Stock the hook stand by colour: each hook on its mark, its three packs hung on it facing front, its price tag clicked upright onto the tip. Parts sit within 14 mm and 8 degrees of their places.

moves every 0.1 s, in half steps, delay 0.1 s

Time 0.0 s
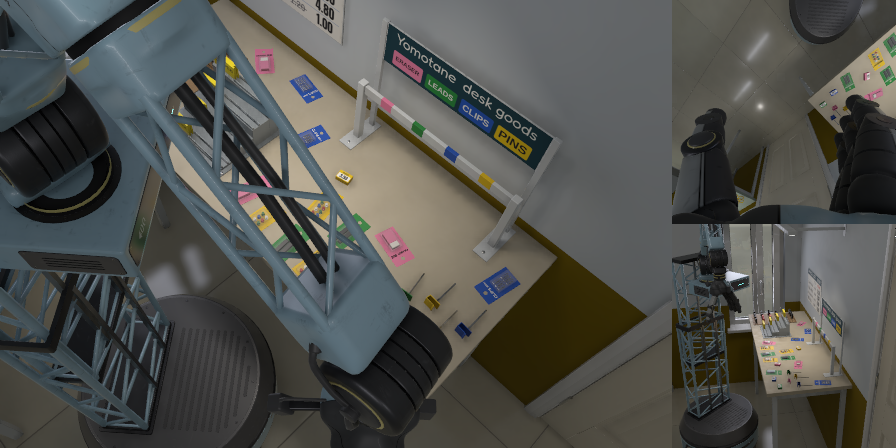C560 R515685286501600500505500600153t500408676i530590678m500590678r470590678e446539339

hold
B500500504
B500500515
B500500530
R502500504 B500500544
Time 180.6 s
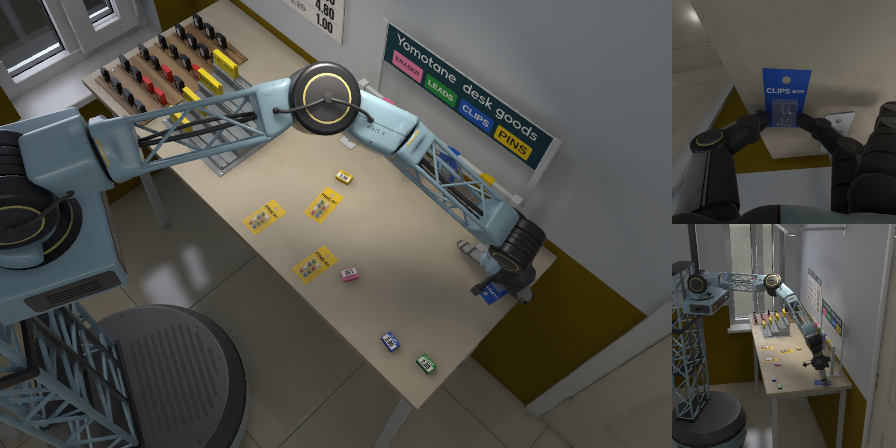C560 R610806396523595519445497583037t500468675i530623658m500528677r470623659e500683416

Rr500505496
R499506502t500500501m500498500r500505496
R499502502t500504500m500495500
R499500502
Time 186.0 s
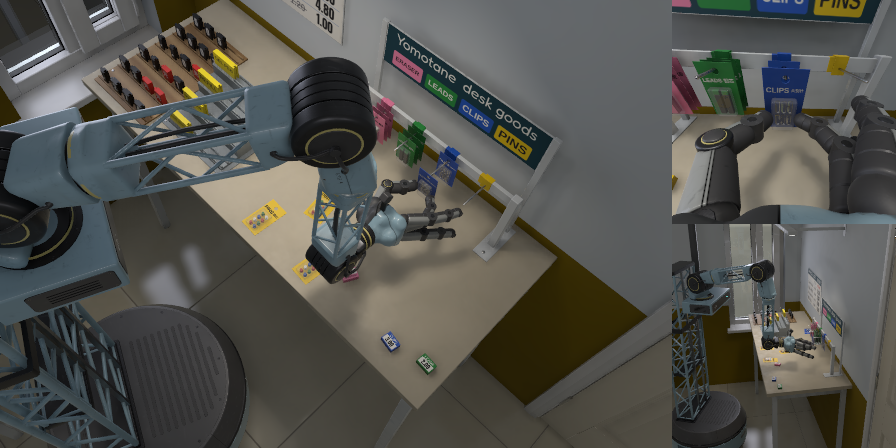C560 R559779434572515567568500427028t500473676i530596676m500524678r470608670e503653383

R528502529
R533504533
R532502532
R525504527
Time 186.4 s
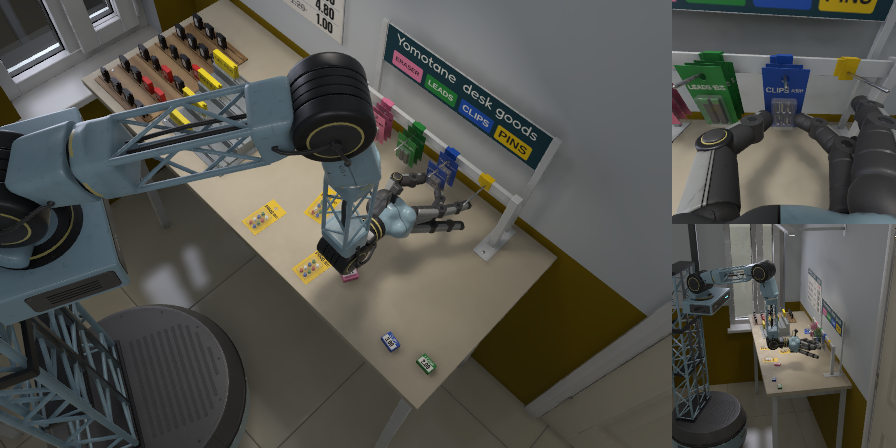C560 R565780440572515567568500427028t500473676i530596676m500524678r470608670e503654386

R521504519
R510504510
hold
hold
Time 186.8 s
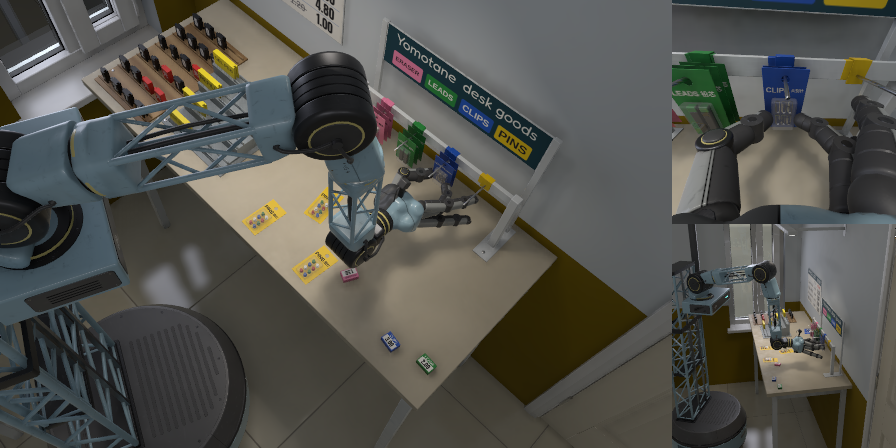C560 R568780444572515567568500427028t500473676i530596676m500524678r470608670e503655388

hold
Rt500506498i500499500m500491497
Rt500502499m500497499
Rt500499500i500501500m500501500
Ri500501500
Rt500499500m500501500
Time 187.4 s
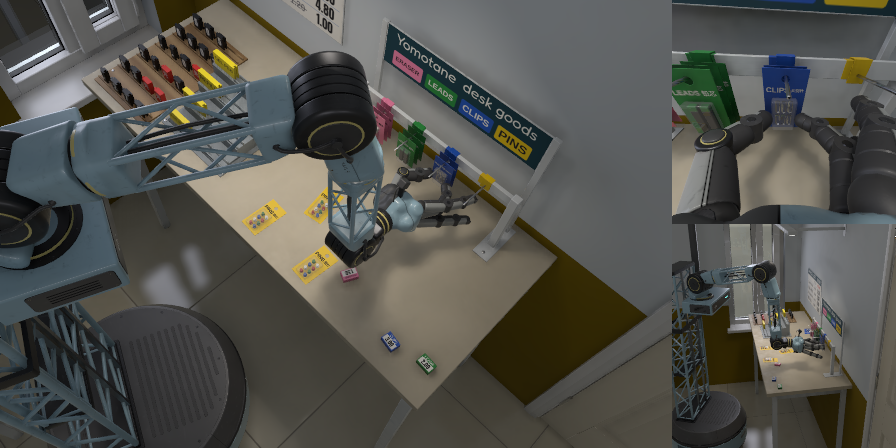C560 R568780444573515567568500427030t500472676i530596676m500525678r470608670e503655388

Rt500499500
Rt500497500m500503500
Rt500496500m500504500
Rt500497500i500503498r500502499
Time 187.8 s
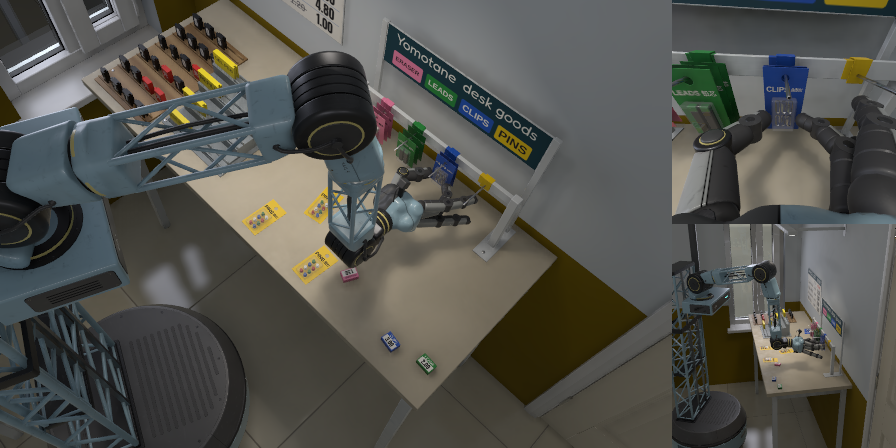C560 R568780444572515567568500427034t500470676i530597676m500527678r470608670e503655388

Ri500515491r500508494
R498500499i500521487r500511492
R488500489t500496500i500521486m500504500r500509494
R479500478i500515489m500504500
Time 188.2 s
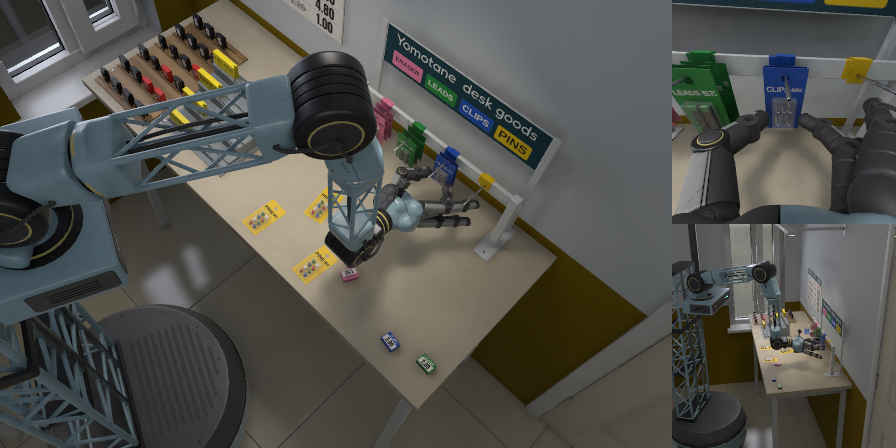C560 R568781444572515567568500427039t500468676i530608669m500530678r470612668e503655388

R475498473i500509493r500506495
R478498475r500508493
R486500485i500502498r500507494
Ri500501499
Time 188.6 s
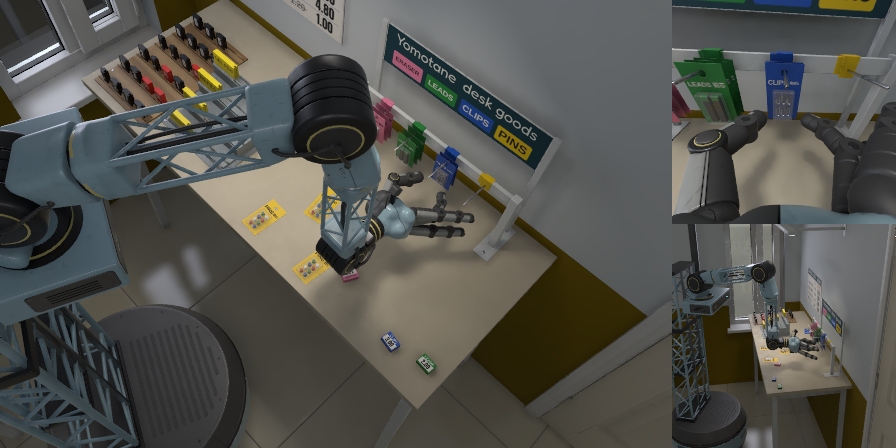C560 R563780439573516567568500426046t500464676i530624658m500534678r470621660e504654385

Rr500502498
Ri500503497
R499498502i500502498m500499500
R492488501504504501500t500501500i500503497
R482476502511508505500
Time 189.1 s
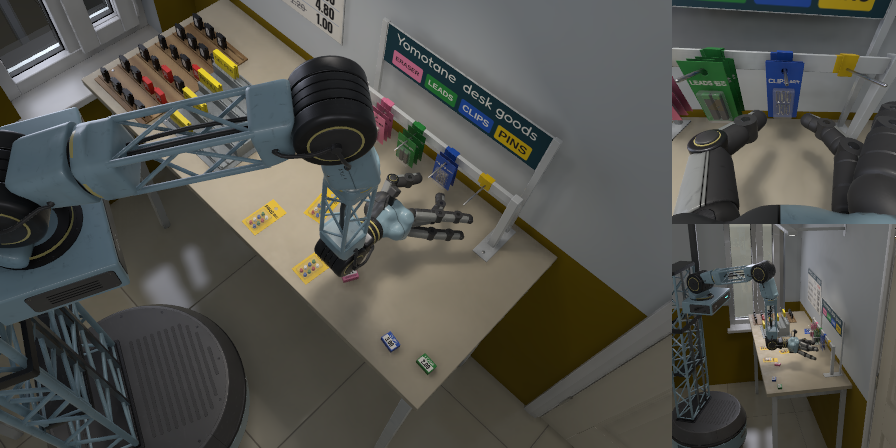C560 R563781439573515567568500427046t500464676i530622659m500534678r470624657e504655385

R469462503519514508500e495478494
R459452506523520509500
R449440511528524512500
R439426514536528515500
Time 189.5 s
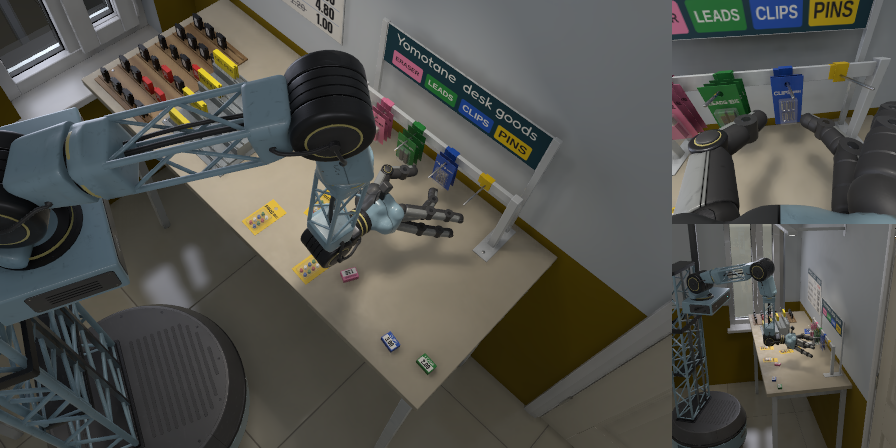C560 R557774439578512562560512421045t500465676i530622659m500533678r470624657e503650384

R428416523542530520500
R418414541547530523500
R414418560548526526500e487464498
R415424573547522528500e488470506
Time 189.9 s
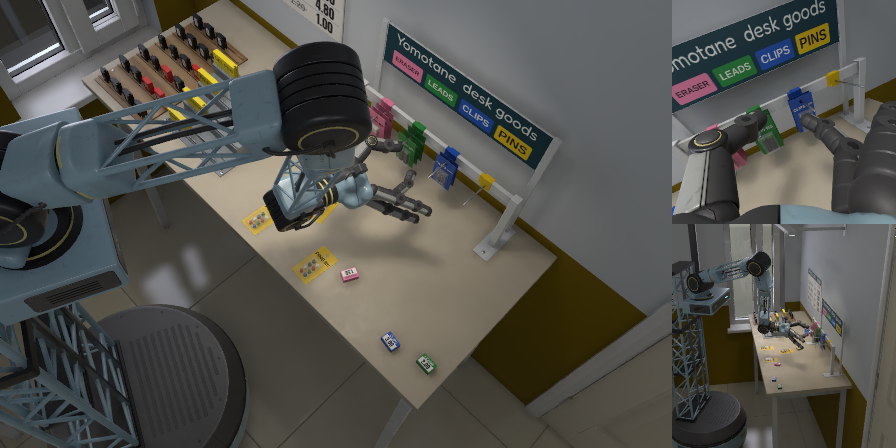C560 R545760442587509549543537418045t500465676i530622659m500533678r470624657e500642379

R418438587542516531500
R424450596538514533500
R427466605535510537500
R431480613533506540500
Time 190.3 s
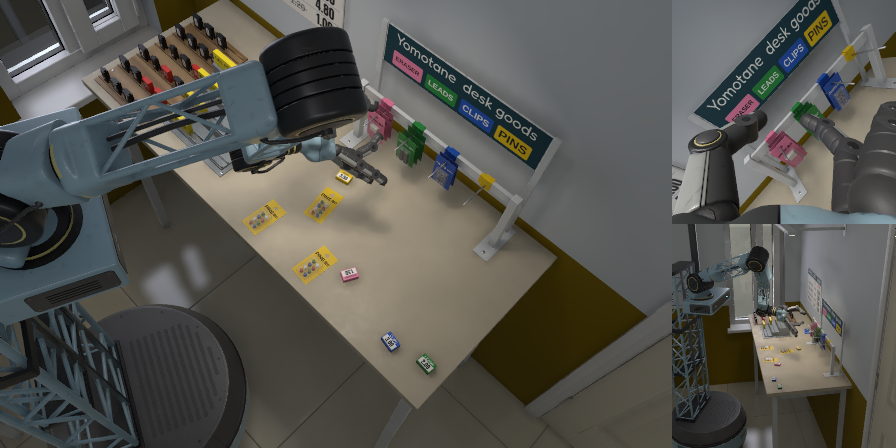C560 R526745460591517538516571431045t500465676i530622659m500533678r470624657e498636380

R437494615528504544500
R442506615524502546500
R447518619519500550500
R449530618515500552500
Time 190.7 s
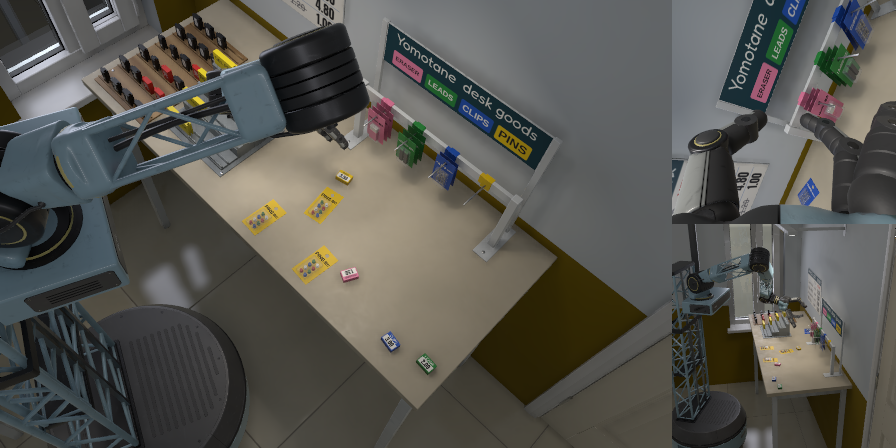C560 R513743483585536539489584447045t500465676i530622659m500533678r470624657e498639385

R456540613511500554500
R460550611506500558500
R463560609502502560500
R466568605498502559500
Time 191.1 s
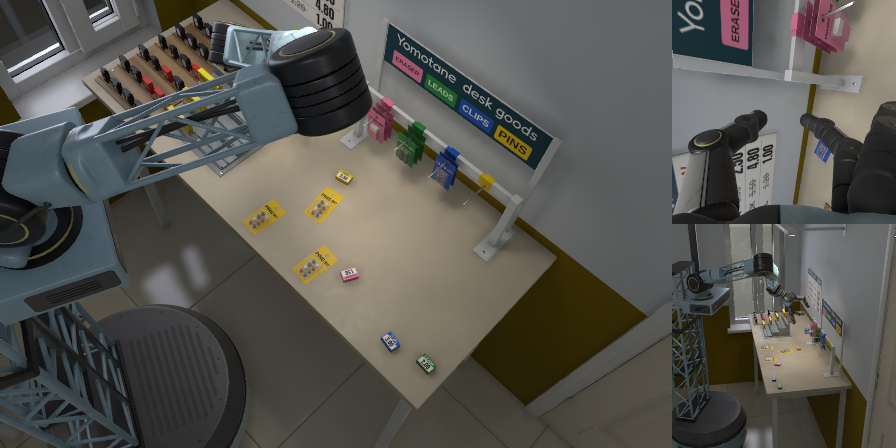C560 R502752506567561541456578455045t500465676i530622659m500533678r470624657e500647391

R469578600493504559500
R474584594490506559500
R475592588488508560500e502592560
R478596580486512559500e498610567
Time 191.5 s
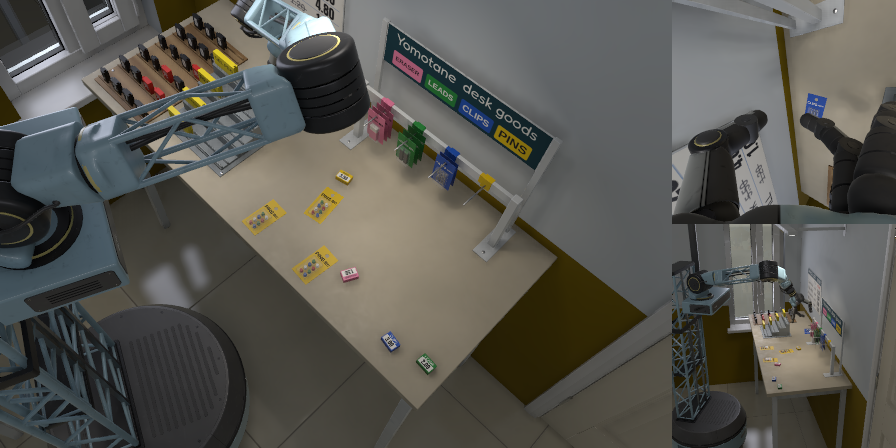C560 R495765525543583537430556456045t500465676i530622659m500533678r470624657e501659403

R480596567485514553500e493614563
R484590555485514546500
R487576542487512537500
R492560533489510529500
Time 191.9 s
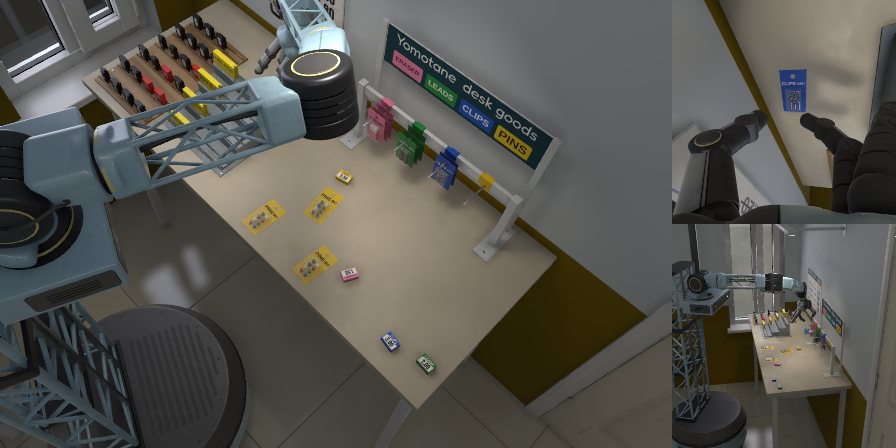C560 R489784540510596525411520460045t500465676i530622659m500533678r470624657e500681416

R493544524492508521500
R496530517495506514500
R499516509
R499506504499500502500
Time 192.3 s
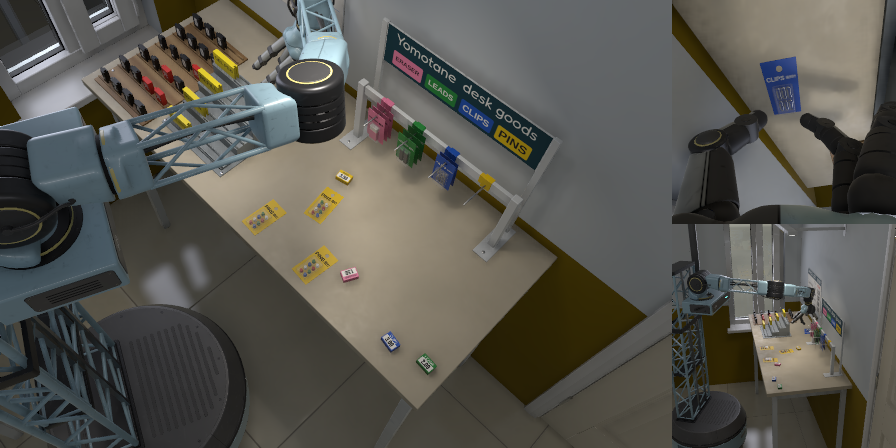C560 R487796547491598517406497466045t500465676i530622659m500533678r470624657e496693424

R500500500
hold
hold
hold
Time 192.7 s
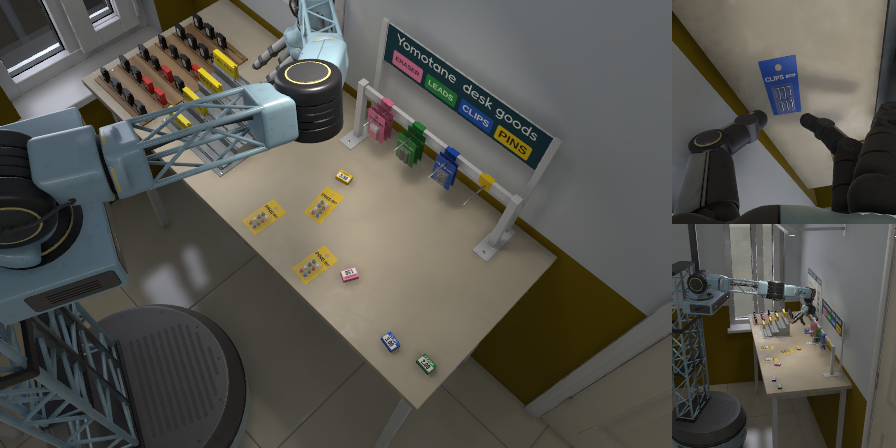C560 R487797548490598517406496466045t500465676i530622659m500533678r470624657e495694425

hold
R501498498
hold
hold
hold
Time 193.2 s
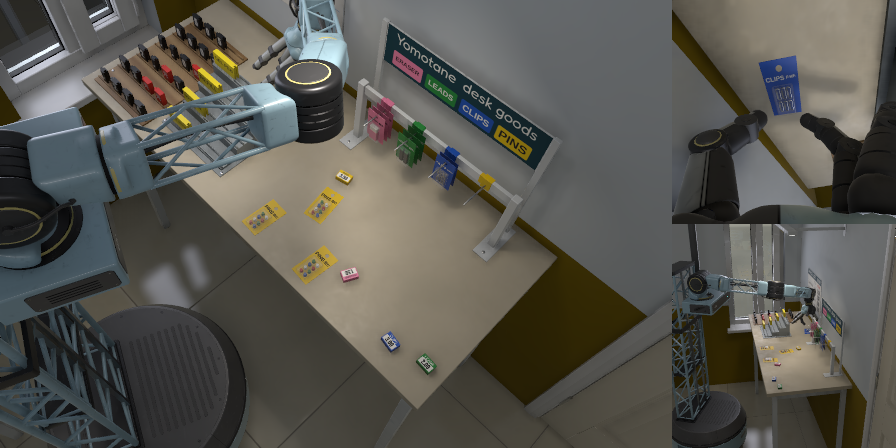C560 R487797547490598517406496466045t500465676i530622659m500533678r470624657e496694425

R498516496
R500530493
R500540493
R501538496t500502500i500503498m500498500
R500532497t500503499i500502498m500495499r500499501
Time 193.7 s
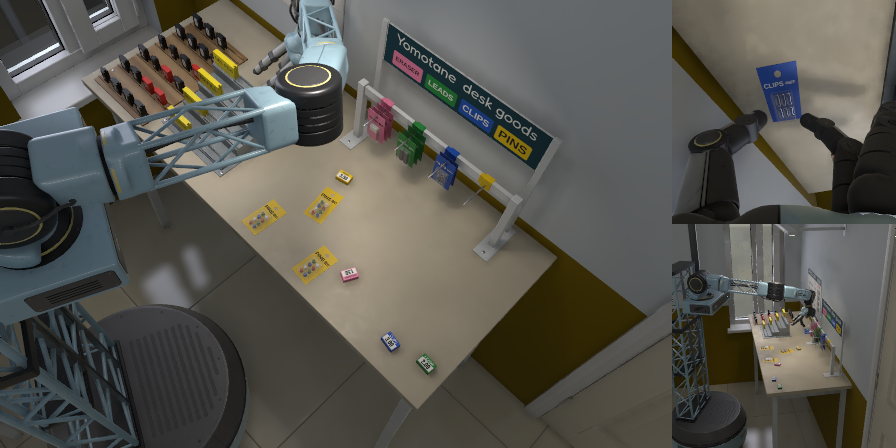C560 R487800547490598517406496466045t500465676i530622659m500533678r470624657e495696425

R501524498t500501500i500502498m500499500r500501500
R500512500t500501500
hold
hold
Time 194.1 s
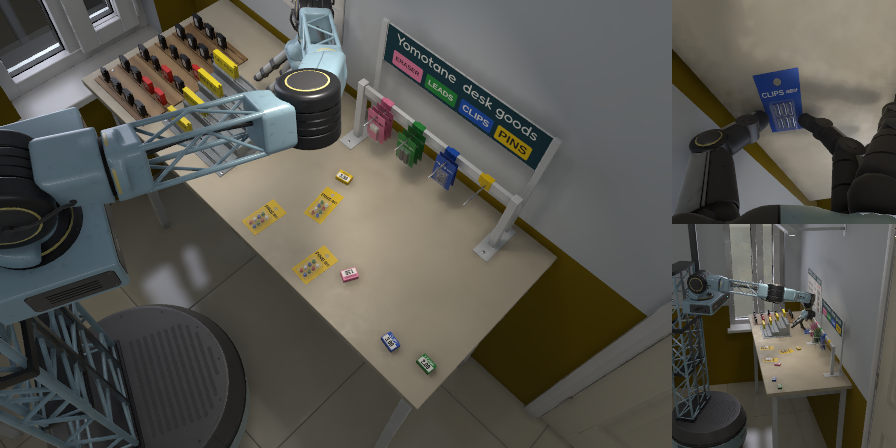C560 R487806546490598517406497466041t500467675i530624657m500530678r470626656e495699425

R498500499t500501501m500498500
R498496499t500504500m500495500
Rr500501499
Rt500505500m500495500
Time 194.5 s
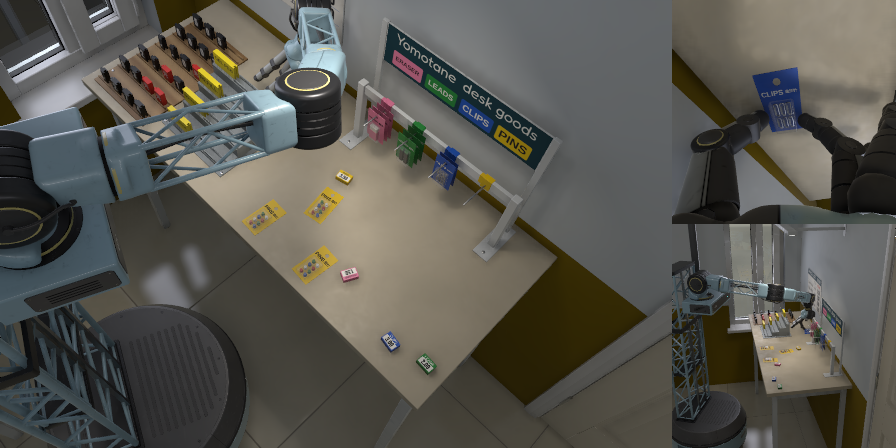C560 R487806546491598517406497466037t500468676i530624657m500528678r470624658e495699425

Rt500505500m500495500
Rt500505500m500495500
R500496500t500502499m500496498r500501499
R501480498t500504498i500495504m500491497r500498501
R502458494502500497500t500507497i500493506m500487495r500494505
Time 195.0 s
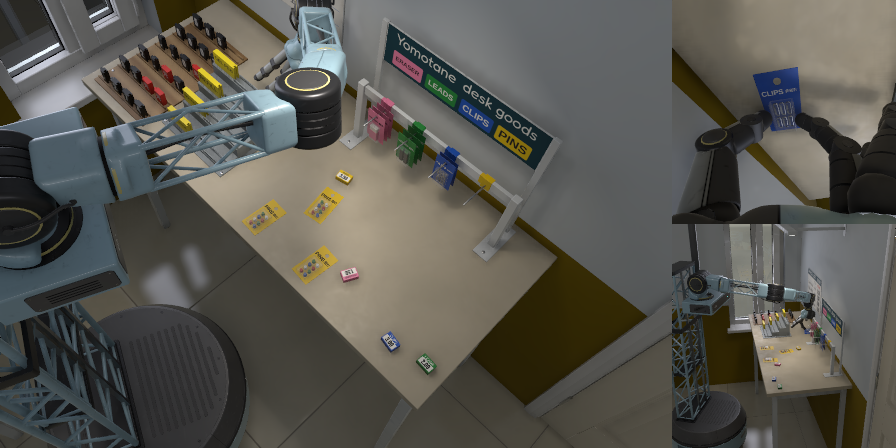C560 R487806546490598517406496466031t500471676i530624657m500526678r470623659e495699425

R506440485505498489500i500493506r500491507e518454471
R509432472508496479500t500508498i500492506r500493506
R515428457510496468500i500492506r500495504
R519424445513494460500i500492506r500497502
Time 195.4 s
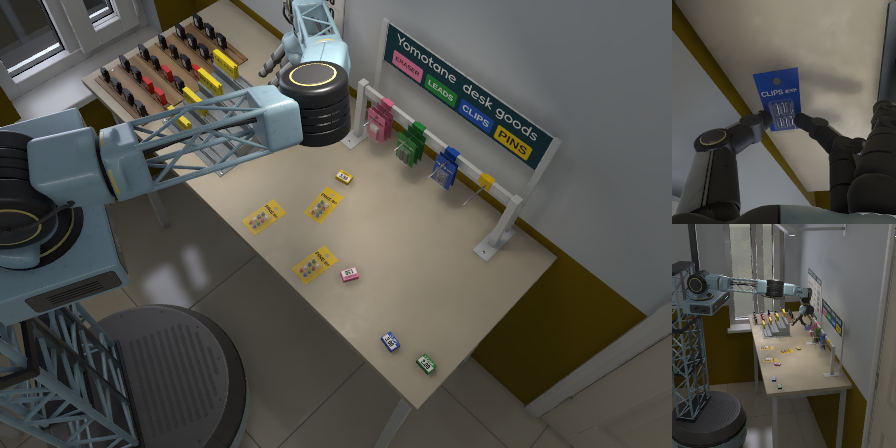C560 R489794542501598521407508465029t500472675i530615664m500524678r470611668e498690420

R522418430513492453500i500492505e514388441
R526412421512490445500i500492505r500498501e507386441
R528408415508488442500i500492505r500498501
R531412410504488442500i500492504r500497502
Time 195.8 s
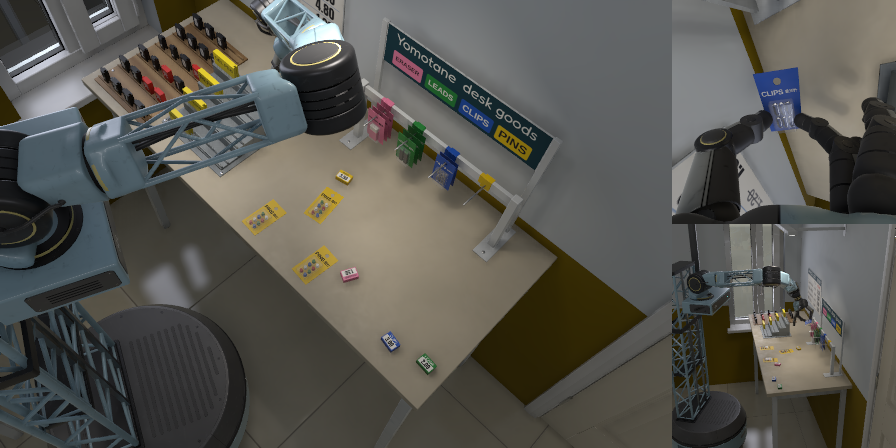C560 R494776528533589531418543462029t500472676i530606671m500524678r470608670e501667408

R535418405500488441500r500495503
R537426401494486442500
R540434397488486443500i500496502r500498501
R545440393484486443500i500496502r500498501
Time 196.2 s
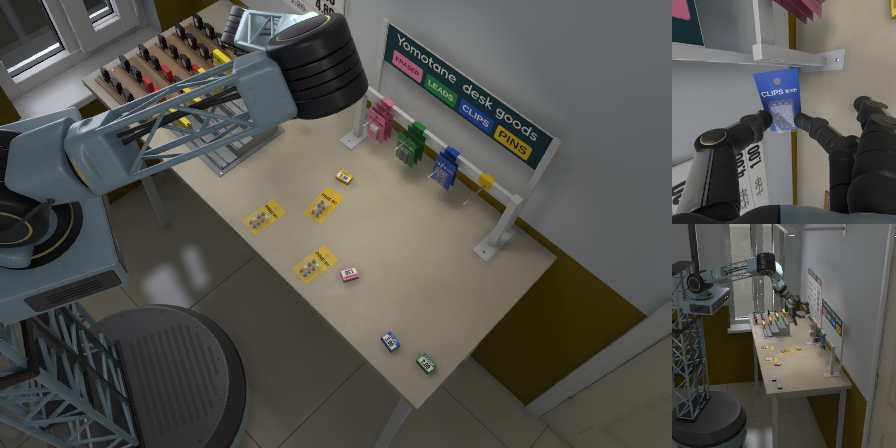C560 R502760508562570535446571454029t500472676i530599674m500524678r470604673e499646398

R548450389480484445500
R550460386476484447500
R555474382473482452500r500498501
R561488381472482453500
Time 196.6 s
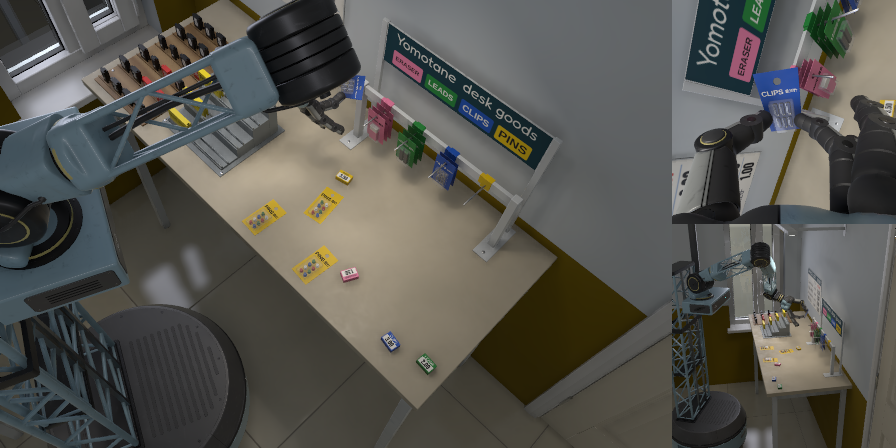C560 R512750485580548536481577439029t500472676i530595676m500524678r470602673e495632391

R566504380470480455500
R567518383469476457500
R568536389469474461500t500508498r500498501
R569550394472472463500
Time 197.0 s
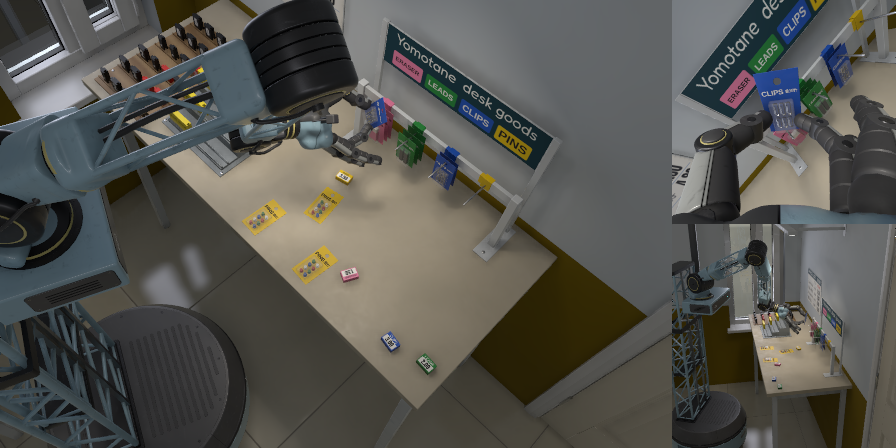C560 R526750462585531542515563424029t500472676i530595676m500524678r470601674e494628382

R571564401474472467500
R571574408477470470500
R569584419480468469500e532578464
R565590428483468471500e532588471
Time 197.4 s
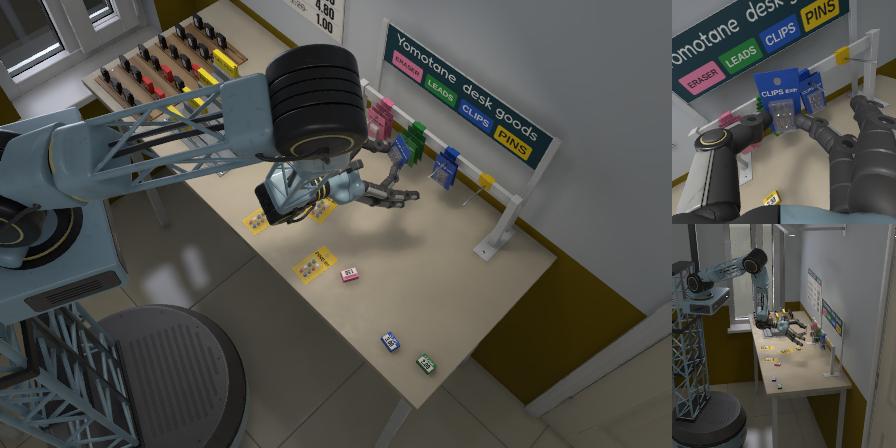C560 R540763442581520555544542420029t500472676i530595676m500524678r470599675e499637373

R558584441487470476500
R550572452489476480500
R537554465493482485500
R525538478494488491500
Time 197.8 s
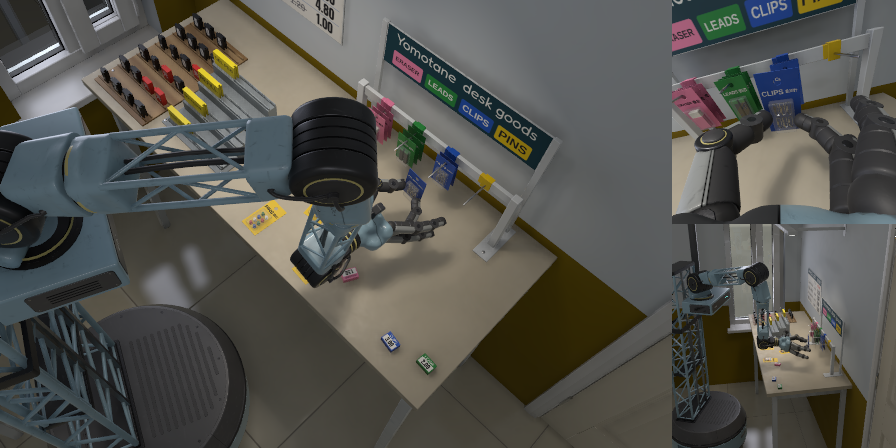C560 R550778432572513568563527427029t500472676i530595676m500524678r470599675e505654367

R512520489496494495500
hold
hold
R500498500
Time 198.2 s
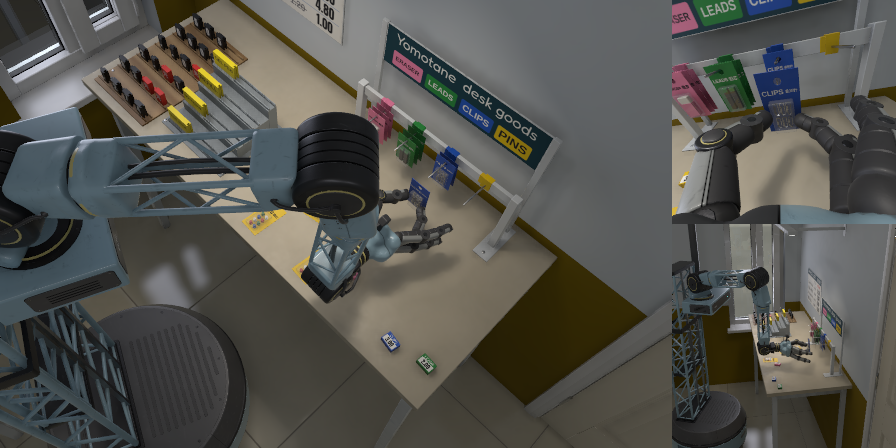C560 R554783429569512572569522431029t500472676i530595676m500524678r470599675e506660366

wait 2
R500500500
hold
R502498501
R508488506501500498500
R515476513501498496500
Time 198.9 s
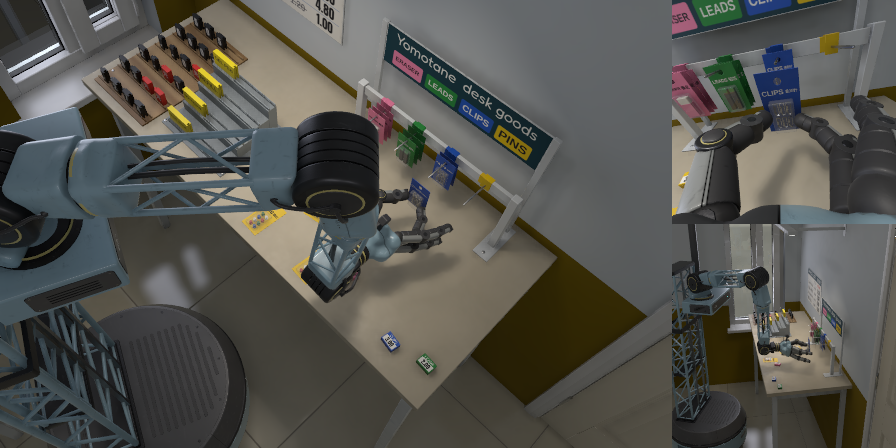C560 R554783429569512572568522431029t500472676i530595676m500524678r470599675e506660366

R519478518
R519486518
R519494518498500499500
R521498519
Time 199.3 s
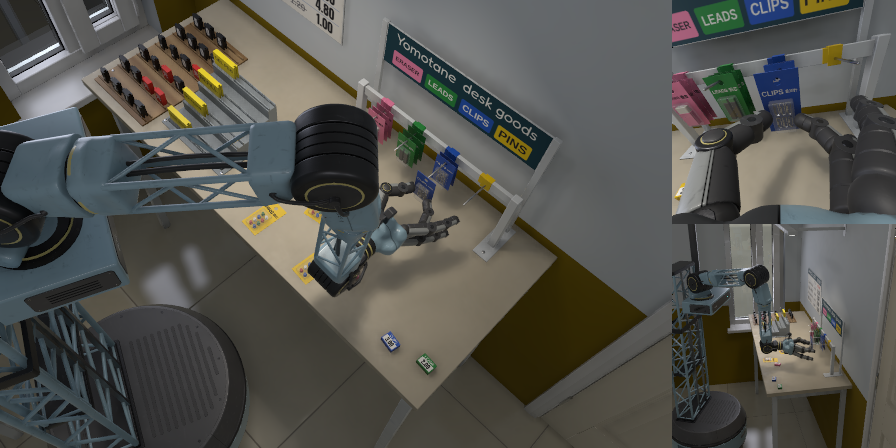C560 R557780432568510572570521431029t500472676i530595676m500524678r470599675e505657367

R526500525e500500524
R530502531
R527504528
R520504521
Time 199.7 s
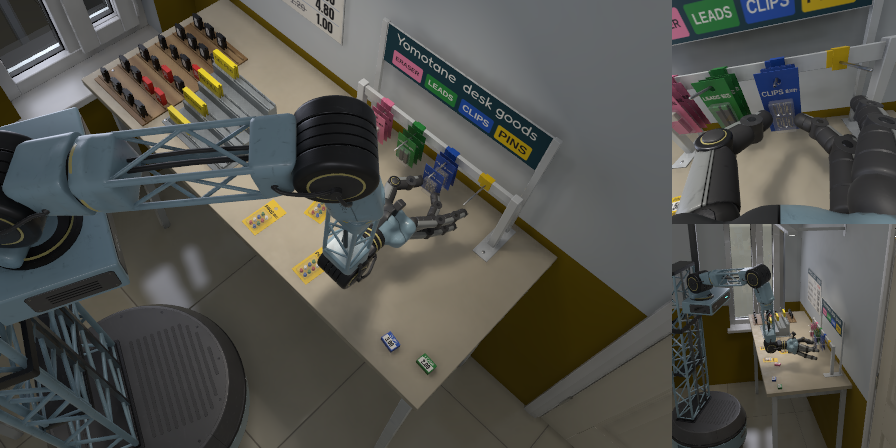C560 R562779437568510572570520431029t500472676i530595676m500524678r470599675e505658371

R511502508
hold
hold
R498500499
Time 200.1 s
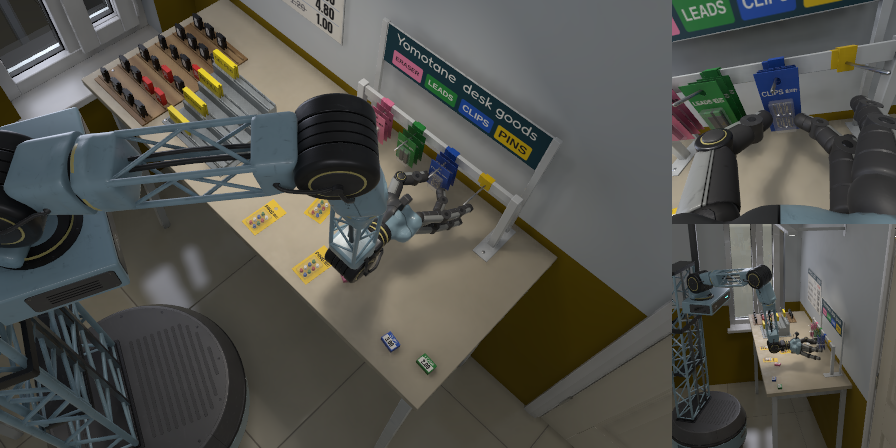C560 R565780440568510572570520431029t500472676i530595676m500524678r470599675e506659373

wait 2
Rt500504499m500494499
Rt500501500m500499500
Rt500499500m500501500
Rt500499500
